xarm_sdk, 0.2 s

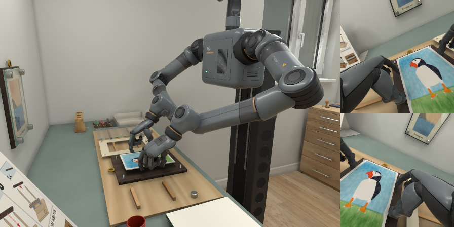R 500 9 47, 2 24 -97, 99 -16 -1, 41, tips 15 6 124, 27 82 125, 6 44 73, -13 40 65. L 502 174 48, 1 -24 -97, -99 -11 2, 39, tips 15 -8 124, 27 -83 125, 6 -44 74, -13 -40 65. Base. Camera 735 886 425, -38 -89 -23, -92 39 0
right.set_servo_cartesian([499.6, 9.3, 47.2, -179.2, -13.7, 80.7])
right.set_gripper_position(359)
right.move_thumb(14.9, 6.1, 123.6)
right.move_index(26.8, 82.4, 124.9)
right.move_middle(5.6, 43.8, 73.2)
right.move_ring(-13.2, 40.4, 65.2)
left.set_servo_cartesian([502.4, 173.9, 48.4, 179.1, -13.7, -83.4])
left.set_gripper_position(347)
left.move_thumb(15.2, -7.8, 123.8)
left.move_index(26.8, -83.0, 125.0)
left.move_middle(5.6, -44.0, 73.7)
left.move_ring(-13.1, -40.1, 65.4)
base.move(0.0, 0.0, 0.0)

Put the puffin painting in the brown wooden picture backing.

right.set_servo_cartesian([497.9, 10.9, 47.1, -179.2, -14.2, 80.7])
right.set_gripper_position(361)
right.move_thumb(16.8, 5.5, 123.7)
right.move_index(26.9, 82.4, 125.2)
right.move_middle(5.6, 43.7, 73.8)
left.set_servo_cartesian([500.8, 170.1, 47.2, 179.0, -14.0, -83.6])
left.set_gripper_position(345)
left.move_thumb(18.0, -7.4, 123.9)
left.move_index(26.9, -82.8, 125.0)
left.move_middle(5.6, -43.9, 73.8)
left.move_ring(-13.1, -40.2, 65.3)
base.move(-0.2, 0.0, 0.0)
